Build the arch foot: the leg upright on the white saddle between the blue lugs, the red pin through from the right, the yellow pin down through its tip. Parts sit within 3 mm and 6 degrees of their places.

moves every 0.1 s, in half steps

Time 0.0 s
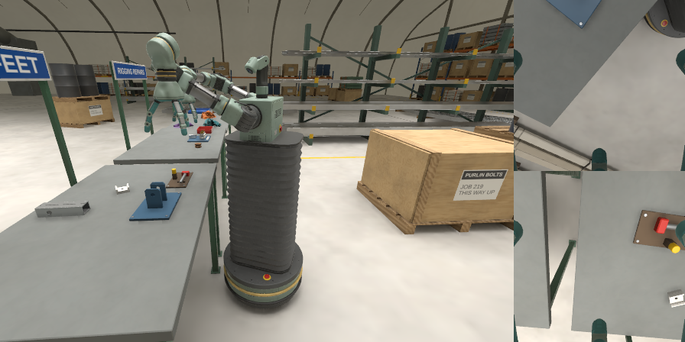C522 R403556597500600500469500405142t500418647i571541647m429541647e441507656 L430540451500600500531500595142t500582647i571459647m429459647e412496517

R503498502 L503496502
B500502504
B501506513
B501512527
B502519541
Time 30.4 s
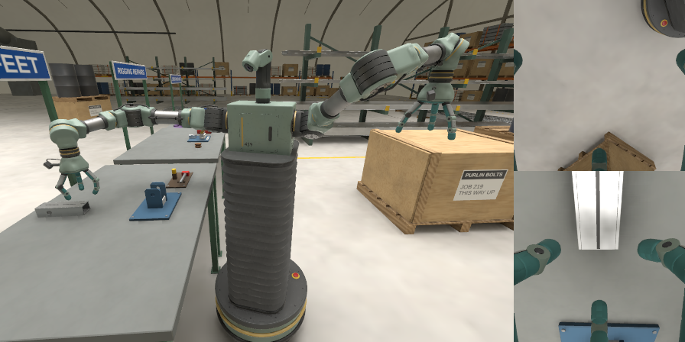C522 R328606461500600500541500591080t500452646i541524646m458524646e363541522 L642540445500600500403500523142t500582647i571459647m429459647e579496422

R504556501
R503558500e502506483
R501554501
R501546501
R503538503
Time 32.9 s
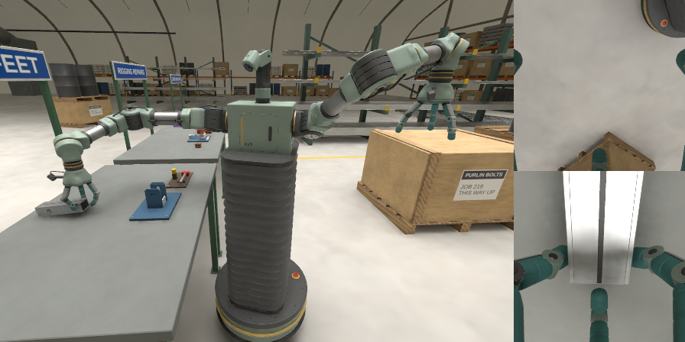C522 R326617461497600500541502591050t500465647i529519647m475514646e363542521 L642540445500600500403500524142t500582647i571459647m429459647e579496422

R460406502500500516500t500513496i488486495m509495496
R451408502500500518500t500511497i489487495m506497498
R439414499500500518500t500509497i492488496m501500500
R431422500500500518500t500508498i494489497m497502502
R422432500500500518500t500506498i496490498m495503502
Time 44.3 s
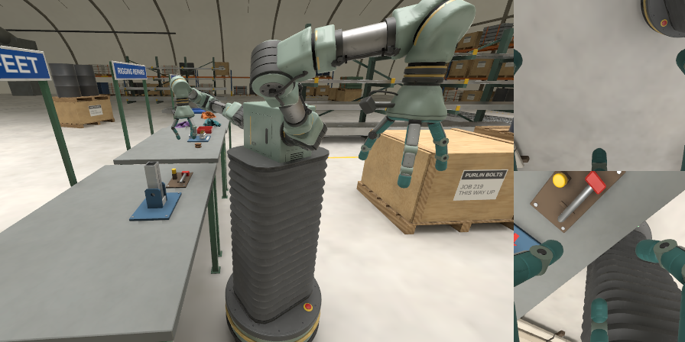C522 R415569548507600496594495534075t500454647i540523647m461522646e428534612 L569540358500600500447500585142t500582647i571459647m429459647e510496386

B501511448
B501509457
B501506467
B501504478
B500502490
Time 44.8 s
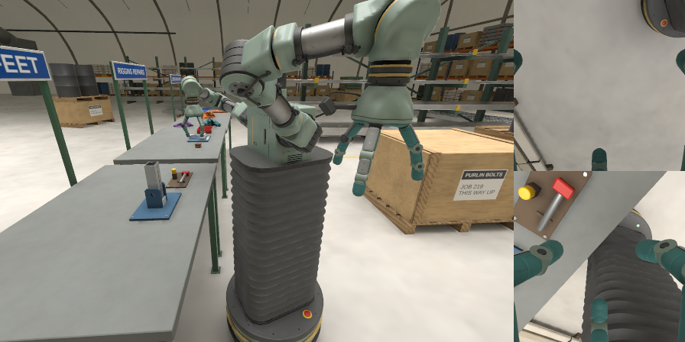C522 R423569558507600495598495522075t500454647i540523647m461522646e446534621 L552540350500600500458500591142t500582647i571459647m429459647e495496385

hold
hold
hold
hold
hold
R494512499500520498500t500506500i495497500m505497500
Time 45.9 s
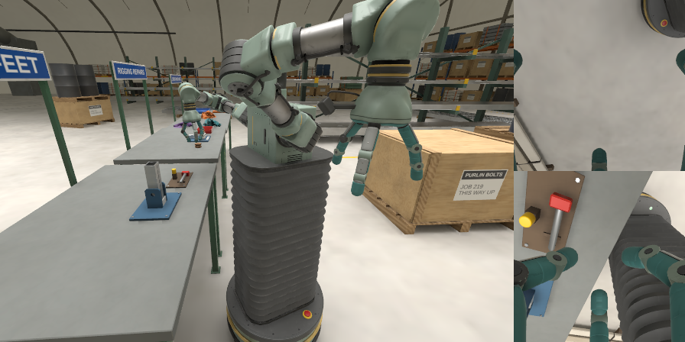C522 R420576557509599492599490491048t500469647i528516647m472516646e446537622 L552540350500600500458500591142t500582647i571459647m429459647e494496385

R466566494493588493500t500505499i494496498m505497499
R468566492493588493500t500512497i485492495m514492495
R468566492491588494500t500502500i497498500m502499500
R468564492491588494500t500496501i505503502m496502502
R468564494489590496500t500493502
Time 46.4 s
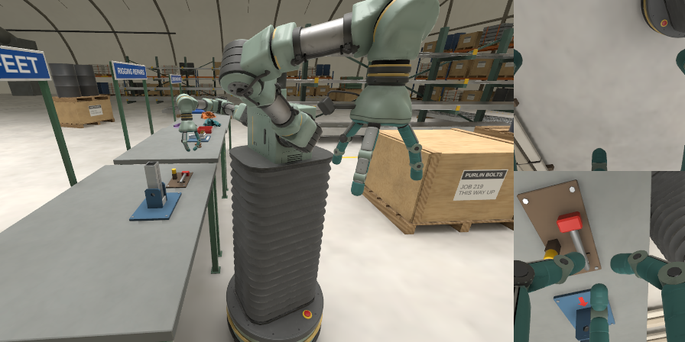C522 R413589555507598483578484439028t500476645i518510644m481511644e448541623 L552540350500600500458500591142t500582647i571459647m429459647e494496385

R468564494489590496500
R470566493489588498500
R470564491489586498500
R474556492490576500500
R479544494492564501500
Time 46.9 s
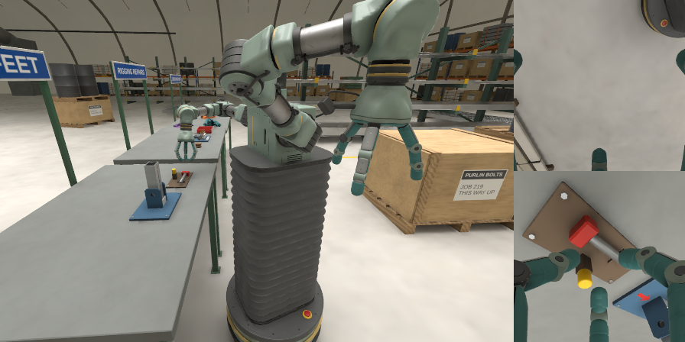C522 R406603553495597475527477407042t500471646i525515646m475514647e450544625 L552540350500600500458500591142t500582647i571459647m429459647e494496385

R489528496494542501500
hold
hold
hold
hold
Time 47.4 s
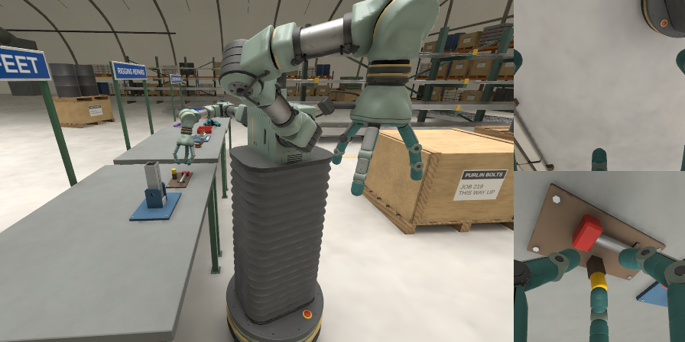C522 R404607553490596473510474404042t500471646i525515646m475514647e451545625 L552540350500600500458500591142t500582647i571459647m429459647e494496385

hold
R500516500
R500536500
R500550500500502500500
R500554500
R500548500
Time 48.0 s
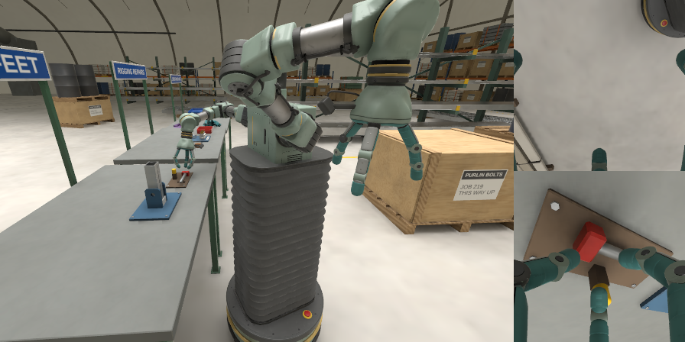C522 R403612553490596473509474404042t500471646i525515646m475514647e450546625 L552540350500600500458500591142t500582647i571459647m429459647e494496385

R502542500
R502536500
R504532499t500503500i497498500m504498500
R502522500t500504500i496498500
R502514500t500504500i496498500m505498500
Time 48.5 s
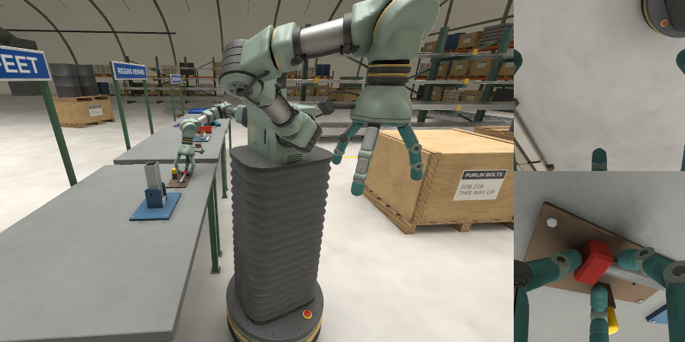C522 R403621553490596473509474404037t500473646i523513647m477513647e449546624 L552540350500600500458500591142t500582647i571459647m429459647e494496385

Rt500501500i496498500m505498500
Ri499499500m501499500
Rt500511496i486491493m514491493
Rt500523489i474484483m525484483
Rt500529484i468480475m533480474
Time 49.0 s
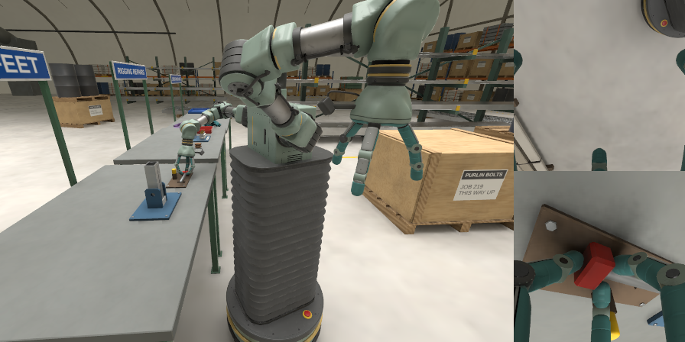C522 R403622553490596474509474404023t500475646i513511643m487511644e449546624 L552540350500600500458500591142t500582647i571459647m429459647e494496385

Ri475482480m525482480
Rt500529485i474481480m525482480
R502496502m525481480
hold
hold
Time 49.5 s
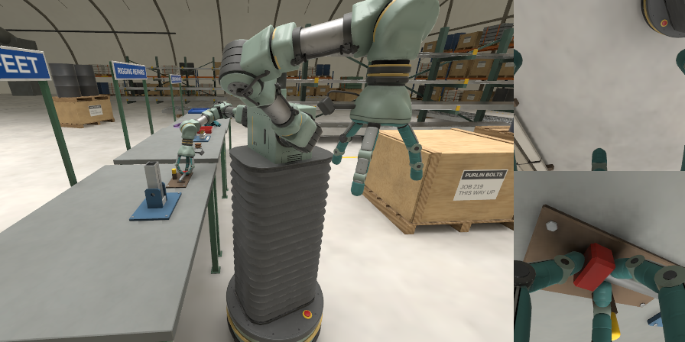C522 R403622553490596474509474404022t500476645i513511644m488511644e449546624 L552540350500600500458500591142t500582647i571459647m429459647e494496385

hold
R502474500501500506500
R501452496502500510500
R498430478503500516500i475480479
R496420454504500520500
R490422424504502524500e447468465 Le498502500
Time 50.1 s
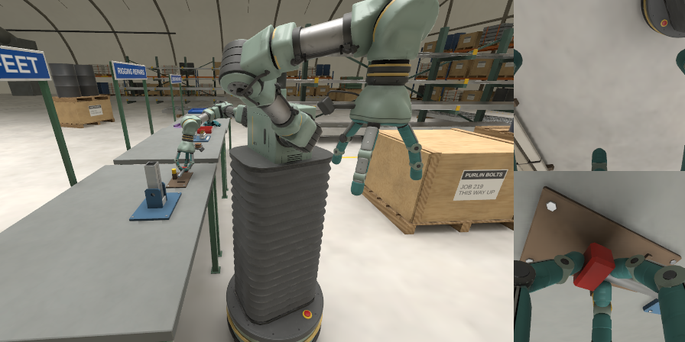C522 R403616552485596475510476403022t500476646i513511644m488511644e449545624 L552540350500600500458500591142t500582647i571459647m429459647e494496385

R484428399505502526500
R479446382505502528500
R477464372507502527500
R479490370505502528500
R479510370505502528500
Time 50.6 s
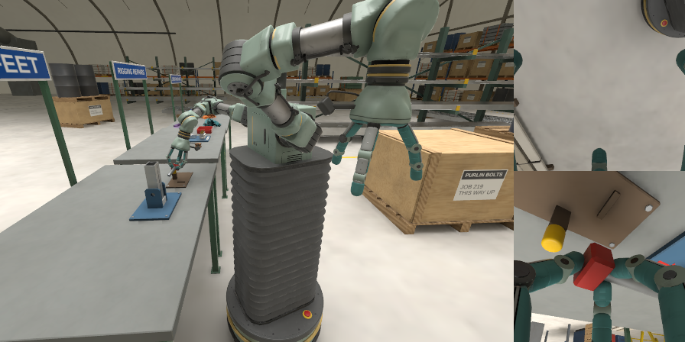C522 R398605529467592479513483402022t500476646i513511644m488511644e431537609 L552540350500600500458500591142t500582647i571459647m429459647e494496385

R482522387502502524500e405504379
R487524407502502520500i475479478e425520398
R493516440e455524429
R498508468
hold
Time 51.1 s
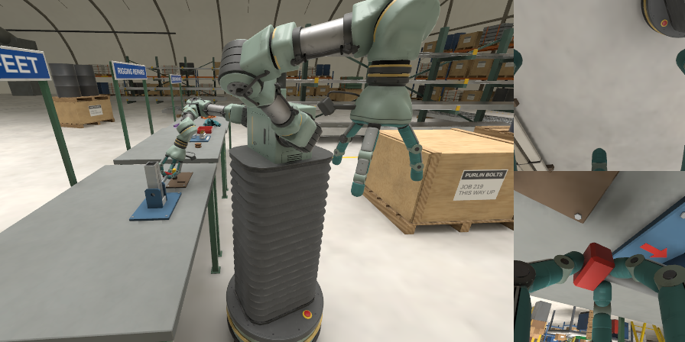C522 R395609512456588482513486402022t500476646i513511644m488511644e417539591 L552540350500600500458500591142t500582647i571459647m429459647e495496385

hold
hold
hold
hold
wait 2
R501496504
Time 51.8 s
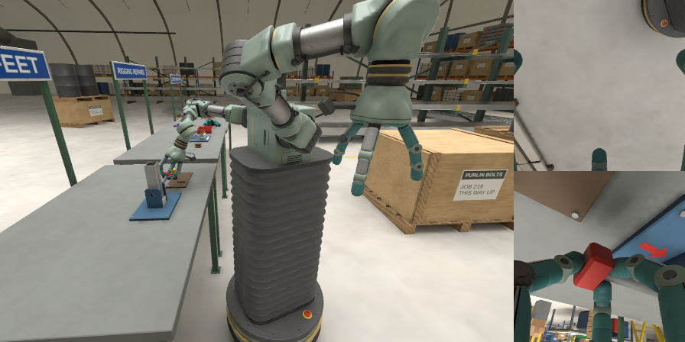C522 R395609512456588481513486402022t500476646i513511644m488511644e417539591 L552540350500600500458500591142t500582647i571459647m429459647e495496386

hold
hold
hold
hold
R501498494500498498500t500529484i475479478m524480480
R499498486499496496500
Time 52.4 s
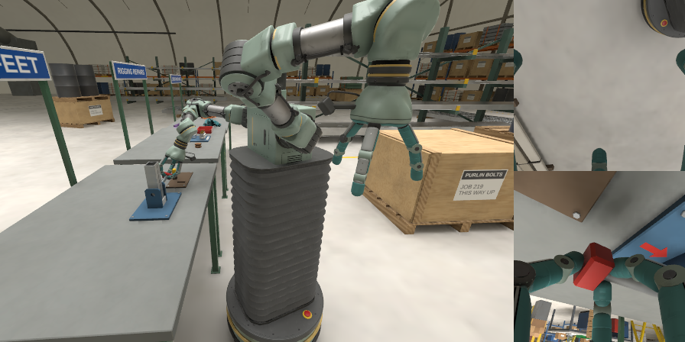C522 R394609512456588481513486402022t500476646i513511644m488511644e417539591 L552540350500600500458500591142t500582647i571459647m429459647e495496386

R500498480
R502498477499498496500
R504498475
R505496473
R505496471
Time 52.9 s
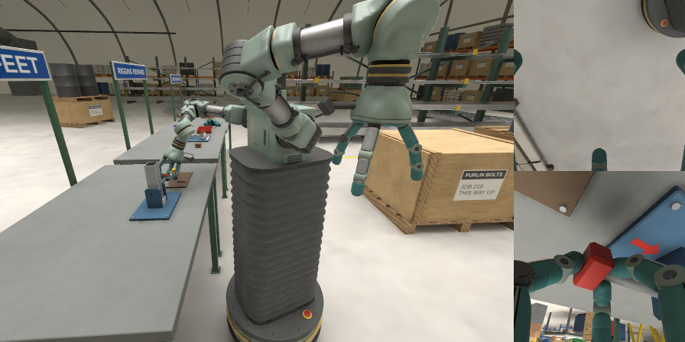C522 R394609508458589481514485402022t500476646i513510644m488510644e415539587 L552540350500600500458500591142t500582647i571459647m429459647e495496386

R505496469
R504498467
R504496465
R505498462e482518458
R505496460
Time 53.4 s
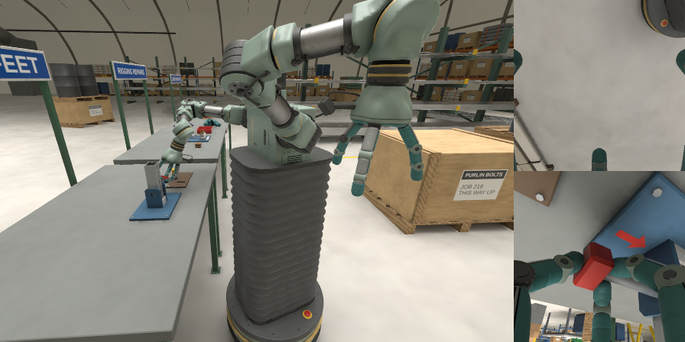C522 R395609502459589480514485402022t500476646i513510644m488510644e412539580 L552540350500600500458500591142t500582647i571459647m429459647e495496386

R505498459
R504496453i476481479m523483481
R504494444i476483481m522486483
R505492438i474488481m525488480
R506490442
